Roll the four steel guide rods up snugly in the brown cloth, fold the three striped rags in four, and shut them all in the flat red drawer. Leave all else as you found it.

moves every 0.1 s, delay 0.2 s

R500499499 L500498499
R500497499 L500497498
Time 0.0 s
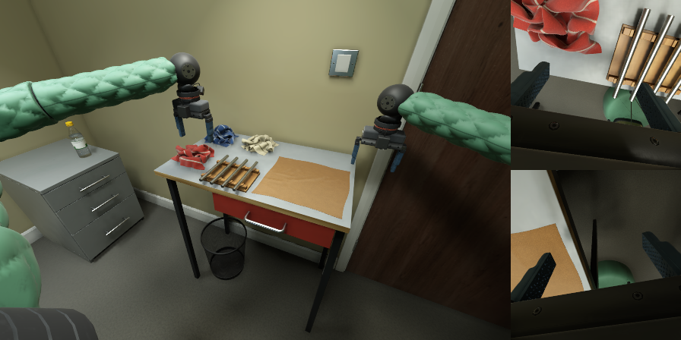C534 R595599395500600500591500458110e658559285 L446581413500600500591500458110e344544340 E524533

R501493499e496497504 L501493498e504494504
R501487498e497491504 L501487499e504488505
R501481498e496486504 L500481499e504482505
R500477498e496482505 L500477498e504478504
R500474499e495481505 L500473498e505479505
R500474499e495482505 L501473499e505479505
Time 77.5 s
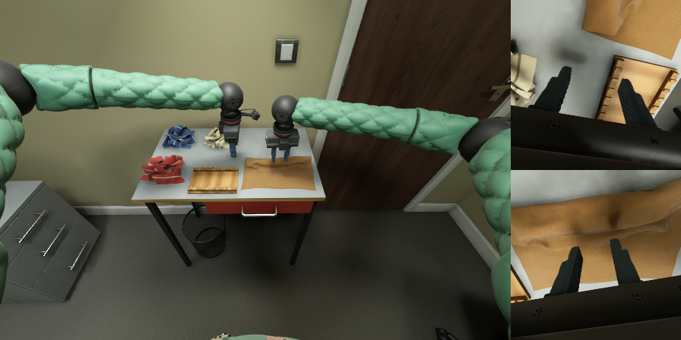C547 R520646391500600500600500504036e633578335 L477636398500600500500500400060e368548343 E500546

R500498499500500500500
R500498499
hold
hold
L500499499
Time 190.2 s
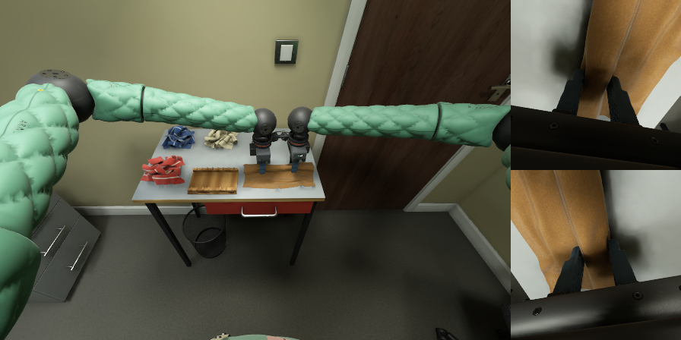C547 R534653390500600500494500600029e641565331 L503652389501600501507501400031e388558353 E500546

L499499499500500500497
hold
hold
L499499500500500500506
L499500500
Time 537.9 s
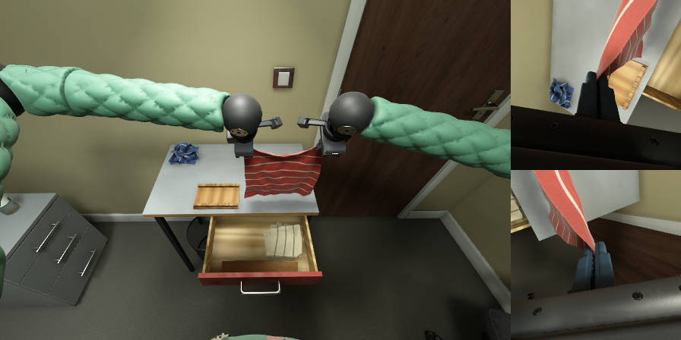C547 R548610371500586550500450586002e666579303 L490611371500586550500550414002e365548343 E500546

hold
hold
hold
R498498499
R497498499 L497498498
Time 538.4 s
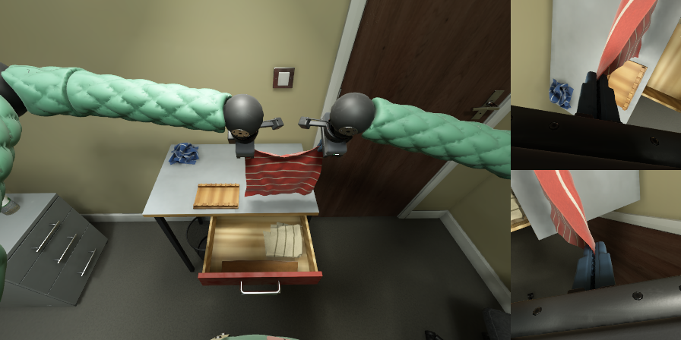C547 R548610371500587550500450587002e666579303 L490611371500586550500550414002e365548343 E500546

hold
R498499498
L499499499
hold
R499498499
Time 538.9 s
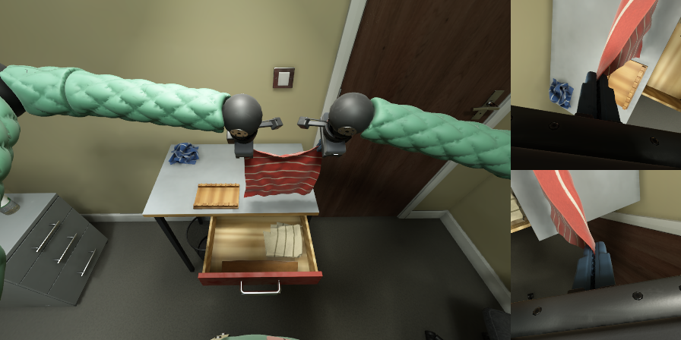C547 R548610371500586550500450586002e665579303 L490611371500586550500550414002e365548342 E500546

hold
hold
hold
hold
hold
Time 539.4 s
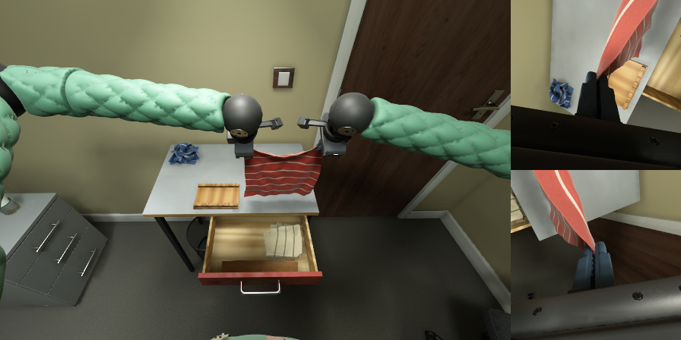C547 R548610371500587550500450587002e665579303 L490611371500586550500550414002e365548342 E500546

hold
hold
R500505497499500500500 L499505497499500500500
R501511495498501500500 L498511495498500499500
R501514494497501500500 L498513495497501499500
R500513495e501504498 L498512496497501500500
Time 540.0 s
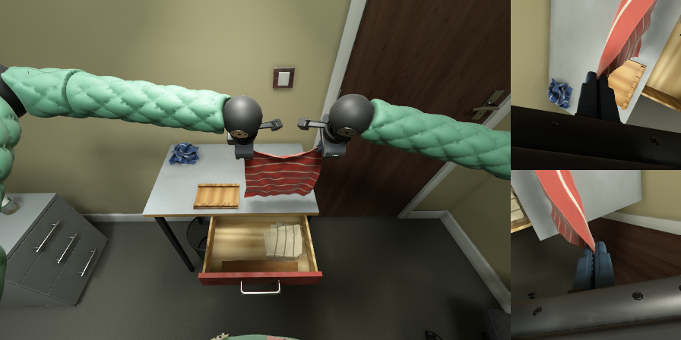C547 R548613370500587549500451587002e666580302 L489613370500587549500549413002e365550342 E500546

R500512499497500500500e500502500 L499512500497500500500
R500509504496500500500 L499510504497500500500
R500509506496500500500 L498509506496500500500
R500509507497500500500 L498509508496500500500
R500509512497500500500 L498509511497500499500
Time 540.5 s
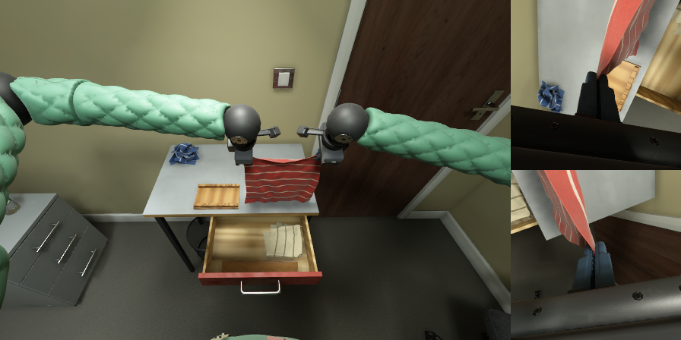C547 R549620371500590544501456590002e665581302 L489620371500590544499544410002e364554342 E500546

R499509516496500500500 L499509516497500499500
R499509519496500500500 L499509519496500500500
R499509520497500500500 L499509520496500500500e507503504
R499511522498500500500e489506512 L499512522497500500500
R499514523498500500500 L499514523498500500500
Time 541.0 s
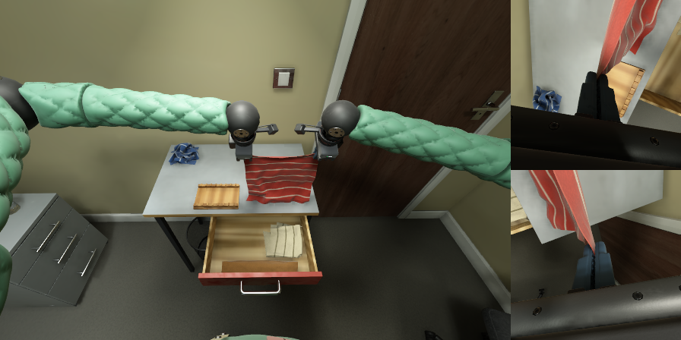C547 R549625380500593538500462593002e663583306 L489625380500593537500537407002e365556343 E500546

R499514524498500500500 L499515524498500500500
R499517524498500500500 L499517524498500500500
R499516525 L499517525
R499518525 L499519525
R499520525 L499520525
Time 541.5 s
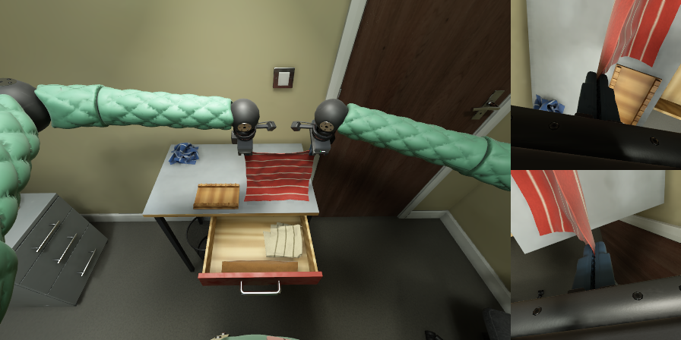C547 R549635394500594534501466594002e658587310 L489635394500594534499534406002e369560344 E500546

R500519524 L499519524
R499519522501500500500 L499519522501500500500
R499518520502500499500 L499518520503500500500
R499517519503500499500 L499517519
R499517519503500500500 L499518518503500499500e510510504
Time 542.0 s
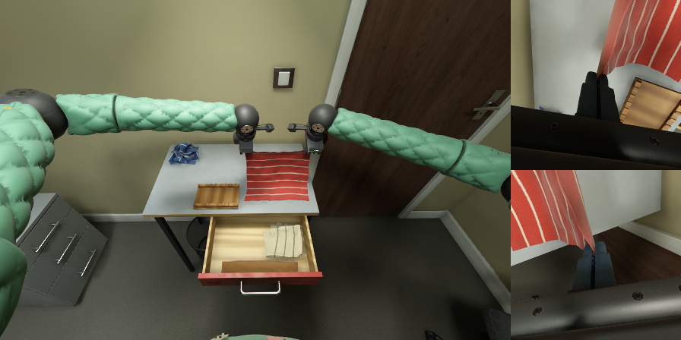C547 R549646406500594535500465594002e652592314 L489646407500594535499535406002e373567346 E500546

R499519518505500500500 L499519518505500499500e511512504
R500520515507500500500 L499520515507500500500
R499517506507500500500 L500518505507500500500
R499513496507500500500e499508497 L500514496507500500500
R499509488507500500500 L499508489507500500500
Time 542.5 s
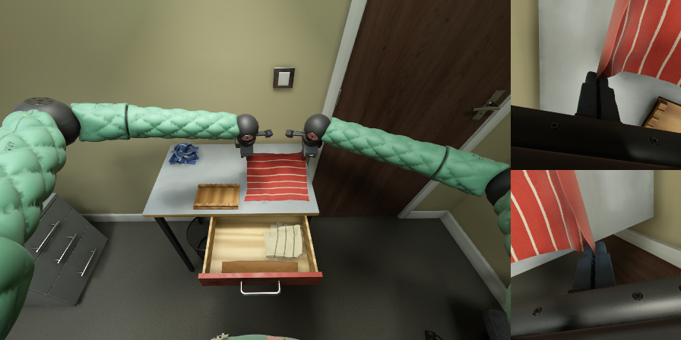C547 R549657415500590543500457590002e650597314 L489657415500590543500543410002e376572346 E500546

R499506484507500500500 L498506484507500500500
R499504483506500500500 L499505483506500500500
R499505483506500500500 L499505483506500500500
R499506483506500500500 L499506483506500500500
R499506482507500500500 L499507481507500500500
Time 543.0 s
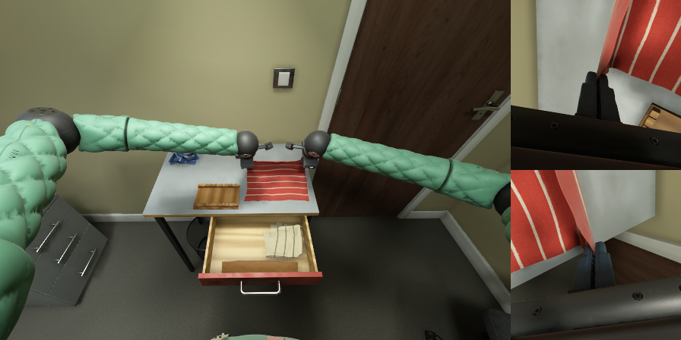C547 R549661408500584554500446584002e654600308 L489661408500584554500554416002e373577345 E500546

R499507481507500500500 L499507481507500500500e501511498
R499506480507500500500 L499506480507500500500e501511498
R499506481507500500500 L500506481507500500500e499512497
R500507481507500500500 L499508481507500500500e501514497
R499507481506500500500 L499507482506500500500
